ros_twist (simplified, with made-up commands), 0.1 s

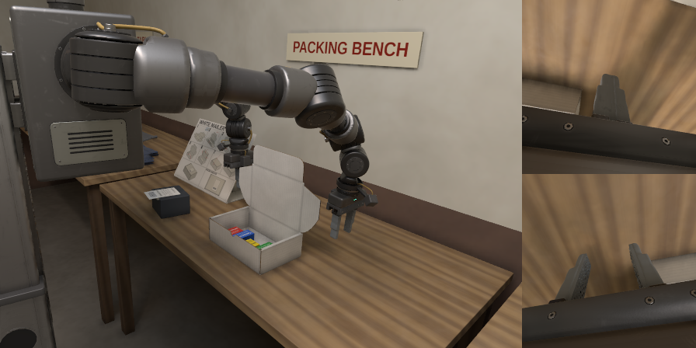R 658 -189 115, 0 7 -100, -99 -16 -1, 51. L 586 263 116, 1 -7 -100, 99 16 0, 0. Base. Camera -41 -848 583, 51 80 -32, 85 -53 4

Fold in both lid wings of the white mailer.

right_twist: {linear: {x: -0.009, y: 0.060, z: -0.001}, angular: {x: 0.04, y: 0.00, z: -0.04}}
right_gripper: {position: 0.019}
left_twist: {linear: {x: 0.013, y: -0.059, z: -0.002}, angular: {x: 0.00, y: 0.00, z: 0.00}}
left_gripper: {position: 0.001}
cmd_vel: {linear: {x: 0.000, y: 0.000}, angular: {z: 0.00}}
